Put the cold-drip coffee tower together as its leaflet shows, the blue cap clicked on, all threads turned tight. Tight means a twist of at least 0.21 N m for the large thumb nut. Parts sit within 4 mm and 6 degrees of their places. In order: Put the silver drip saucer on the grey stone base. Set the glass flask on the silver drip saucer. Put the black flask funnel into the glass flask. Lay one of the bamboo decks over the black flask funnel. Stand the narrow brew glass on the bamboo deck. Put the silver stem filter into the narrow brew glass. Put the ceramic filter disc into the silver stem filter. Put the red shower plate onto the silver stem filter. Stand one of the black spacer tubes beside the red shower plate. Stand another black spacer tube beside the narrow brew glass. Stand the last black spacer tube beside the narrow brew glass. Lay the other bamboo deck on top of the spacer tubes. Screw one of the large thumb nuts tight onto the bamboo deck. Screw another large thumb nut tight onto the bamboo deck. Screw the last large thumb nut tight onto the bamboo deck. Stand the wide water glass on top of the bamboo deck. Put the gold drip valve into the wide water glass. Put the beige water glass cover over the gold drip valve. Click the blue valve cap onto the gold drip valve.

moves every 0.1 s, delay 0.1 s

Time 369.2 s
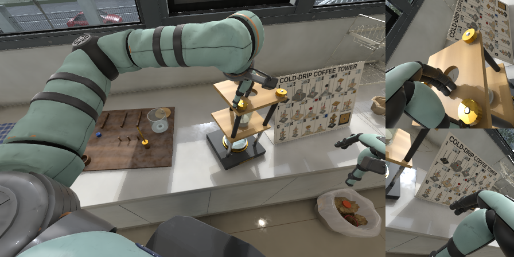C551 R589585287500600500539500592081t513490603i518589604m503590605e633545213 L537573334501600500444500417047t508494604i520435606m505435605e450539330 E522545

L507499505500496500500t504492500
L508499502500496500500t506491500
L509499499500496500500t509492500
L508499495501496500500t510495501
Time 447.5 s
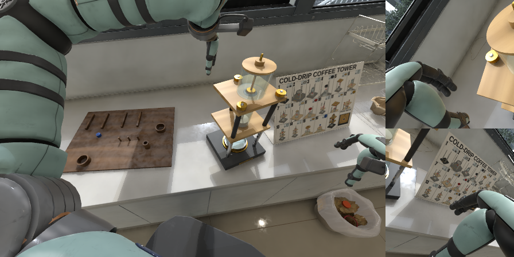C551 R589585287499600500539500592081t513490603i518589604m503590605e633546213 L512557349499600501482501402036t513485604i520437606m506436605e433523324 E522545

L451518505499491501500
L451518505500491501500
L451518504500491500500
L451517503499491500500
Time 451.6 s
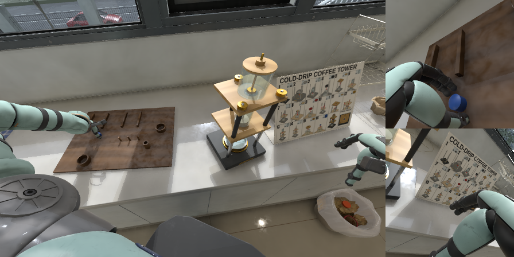C551 R589585287500600500539500592081t513490603i518589604m503590605e634545213 L378648366500600500560500420036t513485604i520437606m506436605e388548298 E522545

L500498499
hold
Lt500497500i500503500m500502500
Lt500495500i500506500m500504500
Lt500495500m500504500
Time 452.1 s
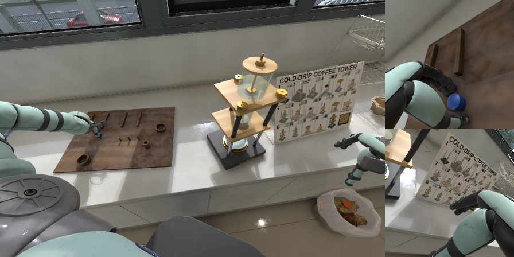C551 R589585287500600500539500592081t513490603i518589604m503590605e634546213 L378648366500600500560500420034t513484604i520438606m506437605e388548298 E522545

Lt500495500i500506500m500504500
Lt500496500i500506500m500504500
Lt500496500i500506500m500504500
Lt500496500i500506499m500504500
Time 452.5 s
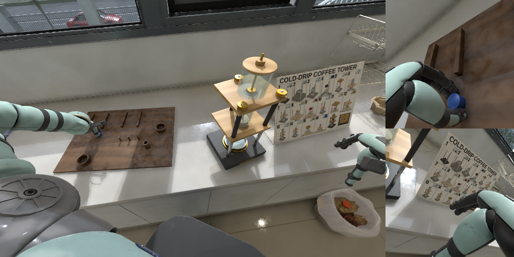C551 R589585287500600500539500592081t513490603i518589604m503590605e634546213 L378648366500600500560500420022t513479604i520446606m506442605e388548298 E522545

Lt500496500i500506499m500504500
Lt500501500i500501500m500504500
Lm500504500
Lm500504501
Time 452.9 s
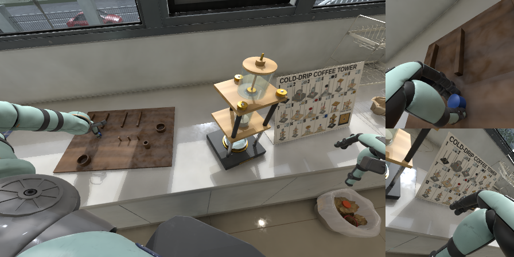C551 R589585287500600500539500592081t513490603i518589604m503590605e634546213 L378648366500600500560500420018t512478605i520448606m506447605e388548298 E522545

Lm500504501
Lt500497500i500502500m500500499
Lt501492499i500504499m500501499
Lt501488497i499506498m500503497
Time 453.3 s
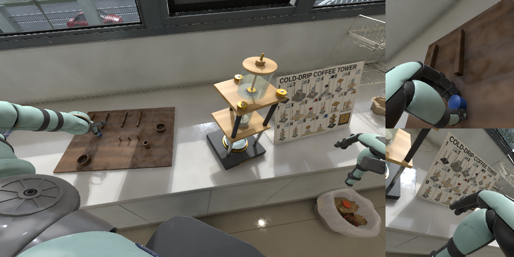C551 R589585287500600500539500592081t513490603i518589604m503590605e634546213 L378648366500600500560500420018t513479605i520449606m506449605e388548298 E522545

Lt501490497i499505498
Lt500491498i499506498m499505498
hold
hold
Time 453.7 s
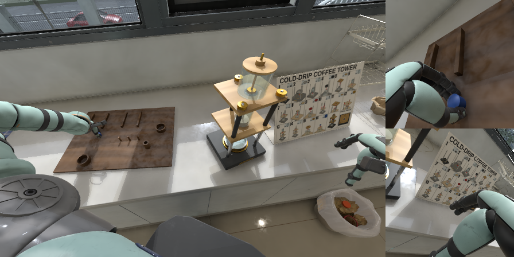C551 R589585287500600500539500592081t513490603i518589604m503590605e634546213 L378648366500600500560500420015t513477604i520450605m506449605e388548298 E522545

Lm500504499
hold
L502498499
hold
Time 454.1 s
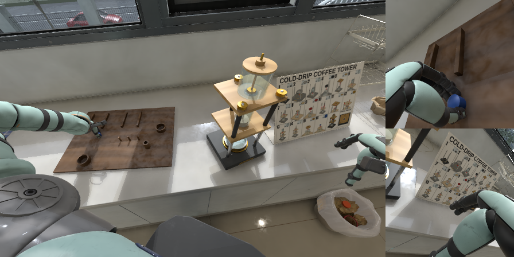C551 R589585287500600500539500592081t513490603i518589604m503590605e634546213 L378648366500600500560500420015t512477605i520450605m505449605e388548298 E522545

hold
hold
L502489499
L505480498
L514475497501501500500
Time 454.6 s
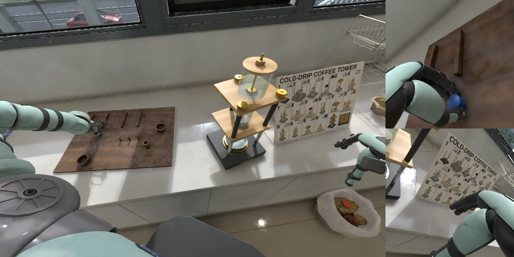C551 R589585287500600500539500592081t513490603i518589604m503590605e634545213 L379647366500600500560500420015t512477605i520450605m505449605e388547298 E522545

L524472496500504500500
L532467496500506500500t502490497
L536464495500506500500t502488497m500505498
L538464495499507499500t502487497i499506498
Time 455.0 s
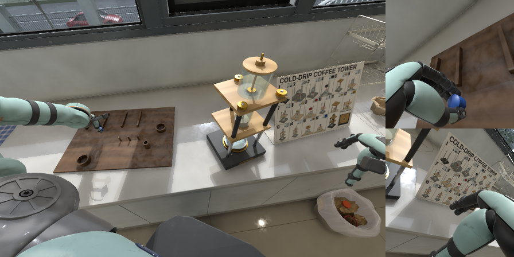C551 R589585287500600500539500592081t513490603i518589604m503590605e634546213 L388635365500600501556501417015t512477604i520450605m505449605e386539293 E522545

L538464495499507499500i498507498m500506498
L538464494499507499500
L539464494499507499500
L539463495500507500500
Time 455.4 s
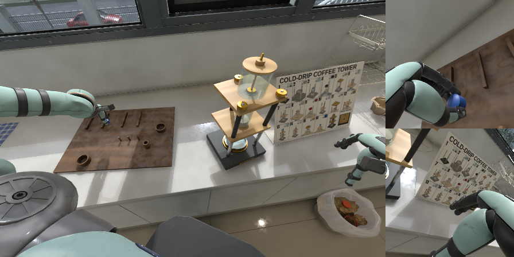C551 R589585287500600500539500592081t513490603i518589604m503590605e634546213 L405619362500600500547500412014t513476605i520450606m505449605e385532288 E522545

L538463495500507500500
L538463495499507499500
L538463495499507499500
L538463495500507500500
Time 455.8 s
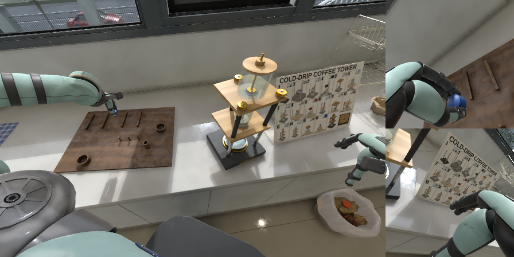C551 R589585287500600500539500592081t513490603i518589604m503590605e634546213 L422603360501600500538500407014t513476605i520450606m505449605e385529287 E522545

L538463496500507500500
L537463496499507500500
L537463496499507500500
L538463495500507500500
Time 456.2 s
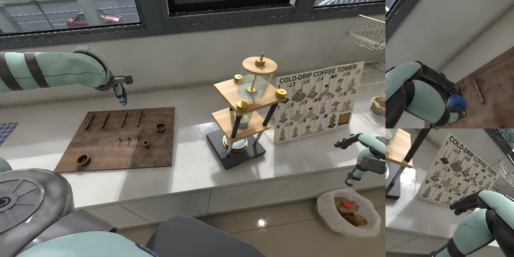C551 R589585287500600500539500592081t513490603i518589604m503590605e634546213 L438587358500600500528500404014t513476605i520450606m505449605e387529290 E522545

L538463495500506499500e513496520
L537463496500506499500
L537463496500507500500t500489497i499506498m500505498
L537464495500507500500t500491497
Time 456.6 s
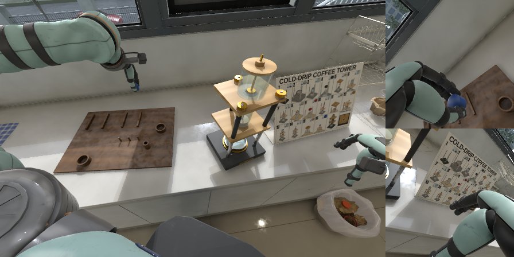C550 R589586287500600500539500592081t513490603i518589604m503590605e634546213 L455572357501600500518499402014t513476605i520450606m505449605e392528299 E522545

L538464495500507500500t500491498i499505498m500504498
L539465495500507500500
L541467495500507500500
L543471495500508500500t501489497
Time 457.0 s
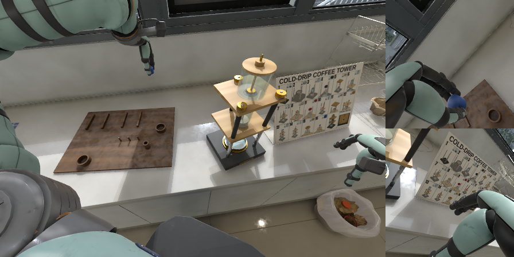C550 R589586287500600500539500592081t513490603i518589604m503590605e634546213 L472556355500600499507499400015t512477605i520450605m505449605e403525309 E522545

L545475495501508499500t501490498
L546478494501508499500
L547481494500509500500t501488497i499506499m500506498
L549485494500509500500t501487496i499507498m500506497
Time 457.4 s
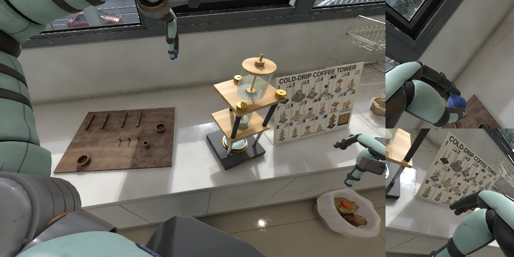C550 R589586287500600500539500592081t513490603i518589604m503590605e633546213 L490546353500600499497499400015t512477605i520450605m505449605e419520317 E522545

L550489494501509499500
L550493494501510499500
L550496494501510499500
L550499494501509499500
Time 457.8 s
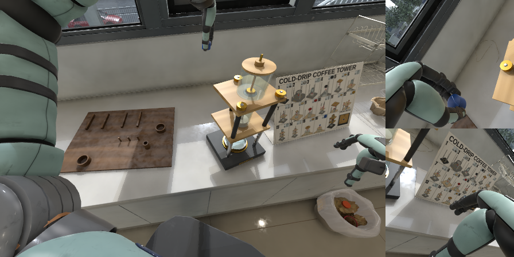C550 R589586287500600500539500592081t513490603i518589604m503590605e633546213 L514541350499600499481499402014t512476604i520450606m506449605e438516322 E522545

L550500494500509499500
L548500494500509499500
L543500495501508498500
L532500496501506498500
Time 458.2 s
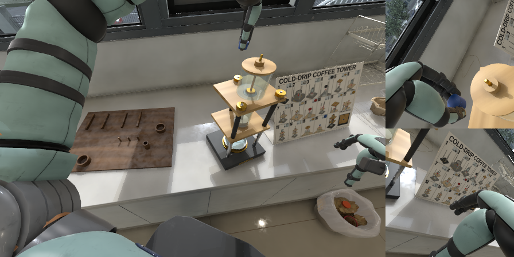C550 R589586287500600500539500592081t513490603i518589604m503590605e633546213 L537541347499600499468498405014t512476604i520450606m506449605e457517323 E522545

L519500497501504499500
L507499499
L500499500t502489497i499506498m499505498
Lt502491498i499505499m499504499
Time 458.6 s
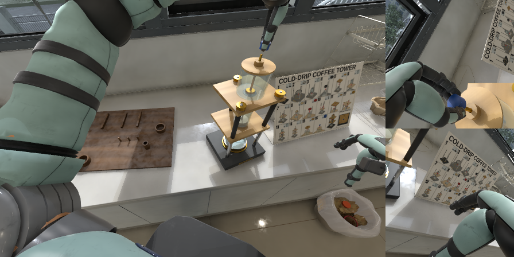C550 R588586287500600500539500592081t513490603i518589604m503590605e633546213 L547541346500600499462499408014t512476604i520450606m506449605e466518322 E522545

hold
Li499505498
Lt501491498m500504498
hold
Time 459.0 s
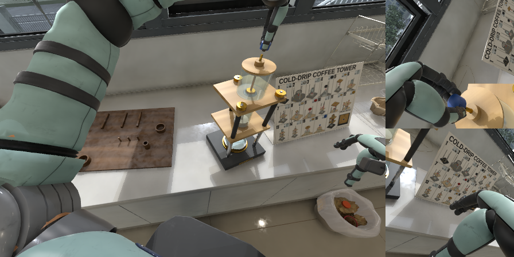C550 R589586287500600500539500592081t513490603i518589604m503590605e633546213 L547541346500600500462500408014t513477604i520450606m505449605e466519322 E522545

L497499499
hold
hold
L498498499
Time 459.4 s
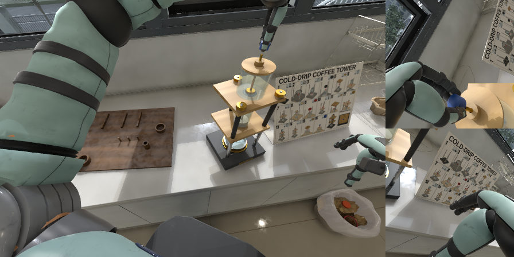C550 R589586287500600500539500592081t513490603i518589604m503590605e633546213 L547541346500600500462500408014t513477605i520450605m505450605e466519322 E522545

hold
L498500499500501499500
L497504498500500498500
L497506497500500497500
L498505498
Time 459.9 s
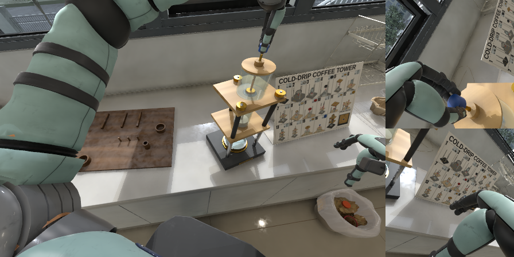C550 R589586287500600500539500592081t513490603i518589604m503590605e633546213 L547543345502600500462501408014t513477605i520450605m505450605e465519323 E522545

L498504499
L498504499
L499503499
L499504499
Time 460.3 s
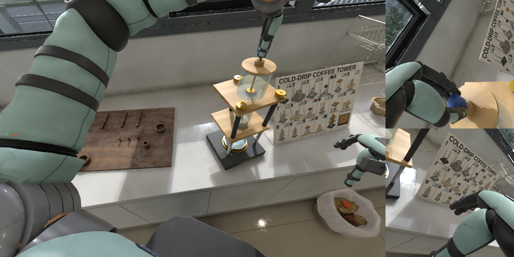C550 R589586287500600500539500592081t513490603i518589604m503590605e633546213 L547545345503600500461501408014t513477605i520450605m505450605e463521324 E522545

L498503499
hold
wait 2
L499499499t501485495i498508497m500506497
L499500499499500500500t502477492i497512496m500510496
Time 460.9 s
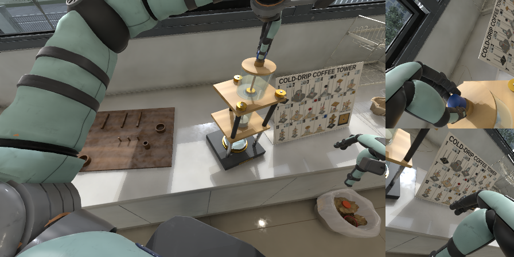C550 R589586287500600500539500592081t513490603i518589604m503590605e633546213 L547547345503600500461501408014t513477605i520450605m505450605e463522324 E522545

L498501499t502476491i497512495m500510495
L498501499i498513495m500511495
L498502499t502475490
L498503500t503472489i497515494m499513494
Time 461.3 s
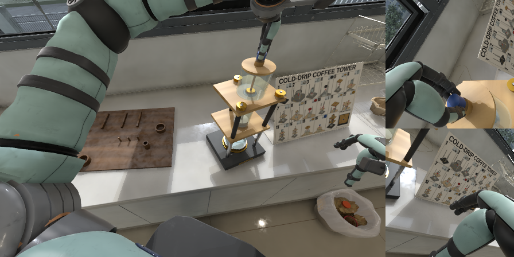C550 R589586287500600500539500592081t513490603i518589604m503590605e633546213 L547547345503600499461500408013t512476604i520450605m506450605e463522324 E522545

L499504500t504470486i496516493m498515492e501507502
L499505500t505469486i496517493m498516492e502509503
L499505500e501506502
hold
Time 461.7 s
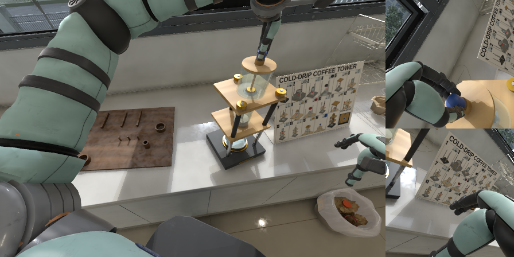C551 R589585287500600500539500592081t513490603i518589604m503590605e633545213 L547547345503600499461500408012t511475604i520451605m505449605e463523325 E522545

hold
hold
L499503499t506468485
L499501499500500500500
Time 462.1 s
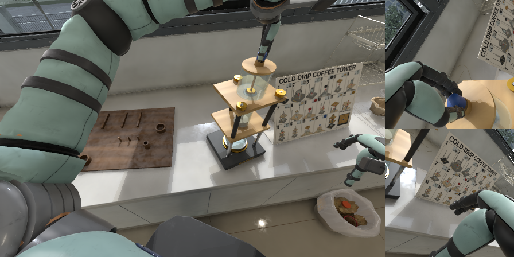C550 R589586287500600500539500592081t513490603i518589604m503590605e633546214 L547548346503600499461500408012t511475604i522452605m508449605e464523325 E522545

L498499500
L498497499
L499495499
L499494499t507471487i495515493m496515492
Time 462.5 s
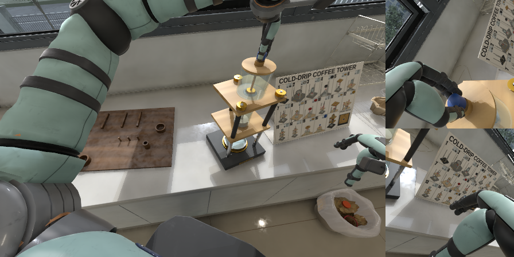C551 R589586287500600500539500592081t513490603i518589604m503590605e633546213 L547547345503600499461500408012t511475604i522452605m508449605e463523325 E522545

L498495499t507477491i495512495m496512494
hold
hold
Lt503477491
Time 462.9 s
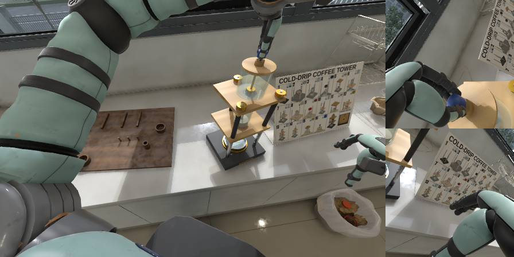C551 R589586287500600500539500592081t513490603i518589604m503590605e633546213 L547546345503600499461501408013t514476604i520451606m505450605e463522324 E522545

hold
hold
Lt500477491m501509495
L498500498
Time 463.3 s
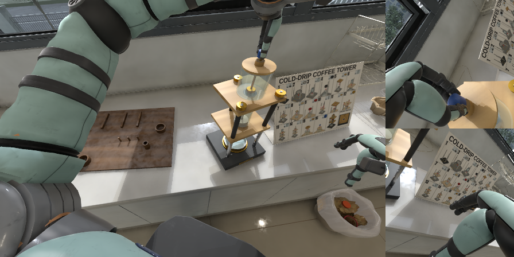C551 R589586287500600500539500592081t513490603i518589604m503590605e633546213 L547546345503600499461500408013t516476604i519450606m504451604e463522324 E522545

L498501498
L498501499t499477491
L499501499
L499501499
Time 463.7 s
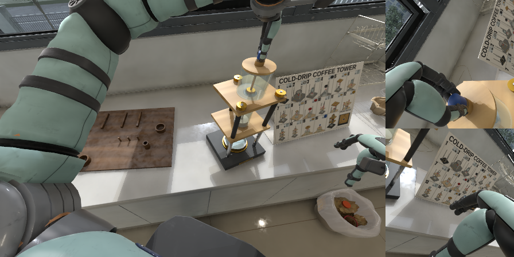C551 R589586287500600500539500592081t513490603i518589604m503590605e633546213 L547547345503600499461501408013t516476604i519450606m506450604e463523325 E522545

Lt498477492i498513495
hold
Lt499473489i498515494m499511495
Lt501470487i498516493m498513494
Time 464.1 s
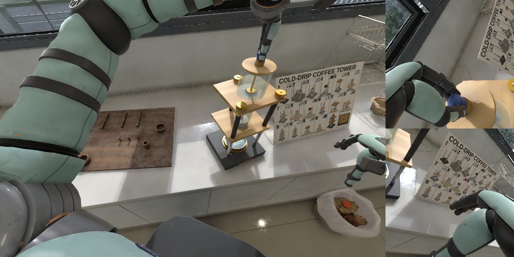C550 R589586287500600500539500592081t513490603i518589604m503590605e633546213 L547547345503600499461501408013t514476604i519450606m506450604e463523325 E522545

Lt500476491i498512495m499510496
L498499499t501492498i499504499m500504499
Lt502501500i499499500m501500499
Lt502502500i499498500m501499499
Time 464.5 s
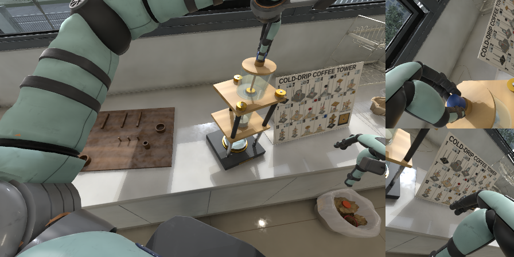C550 R589586287500600500539500592081t513490603i518589604m503590605e633546213 L547547345503600499461500408013t512476604i520451606m506450605e463523325 E522545

Lt501502500i499498500m500498500
Lt501502500i499497500m500498500
Lt501505500i500493500m500494500
Lt500507500i500488499m500490500
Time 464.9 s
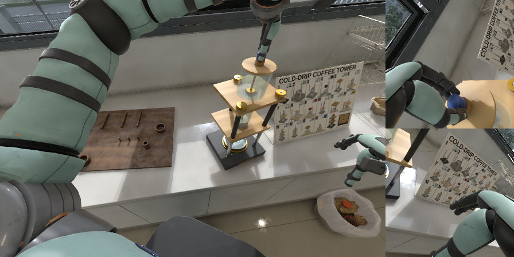C551 R589586287500600500539500592081t513490603i518589604m503590605e633546213 L547547345503600499461500408019t513479605i519448606m506447605e463523325 E522545

Lt499504500i500491500m500492501
Lt499501500i500496500m499495501
hold
hold
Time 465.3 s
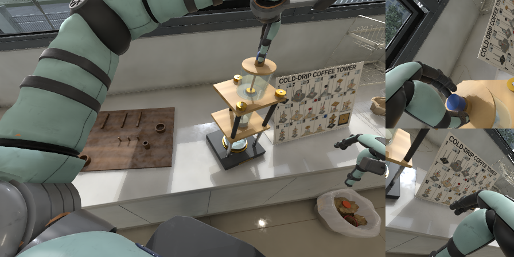C550 R589586287500600500539500592081t513490603i518589604m503590605e633546213 L547547345503600499461500408033t513484605i519438606m506438605e463523325 E522545

L498490500t500504500i501495500m500495500
L498482500500499500500t500510500i501489500m500489500
L496481499500498500500t500515500i500485500m500485500
L491484499t500518500i500483500m500483500
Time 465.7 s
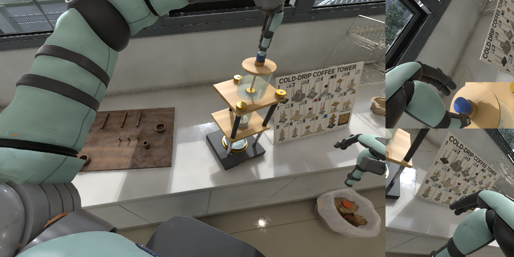C551 R589586287500600500539500592081t513490603i518589604m503590605e633546213 L546543345503600499462500407045t513489605i520431606m505431606e464521324 E522545

L480491501500498500500t500518499i500486500m500482500
L469497502500496500500t500513498i500490499
L459500503500494500500i500493498
L453500504500494500500t500503499
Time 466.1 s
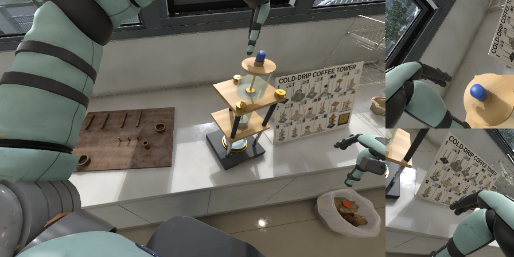C550 R588586287499600500539500592081t513490603i518589604m503590605e633546213 L537540346503600499467501406081t513508604i520414605m505412606e457518324 E522545

L451500504499494500500
L452501504499493500500
L455501504499493501500
L459500504499494501500e469504494
